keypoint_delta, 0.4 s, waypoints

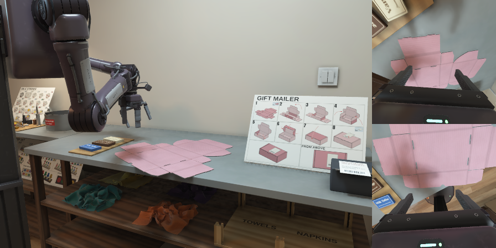R -236 214 1152, 0 100 0, 62 0 -79, 110. L -243 249 1383, 37 90 -22, 84 -23 49, 110. Base. Camera 378, 0 19 98, 100 2 0

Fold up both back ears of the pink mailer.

R500500500500500500500501500 L530488488506493478487513534 B500500500
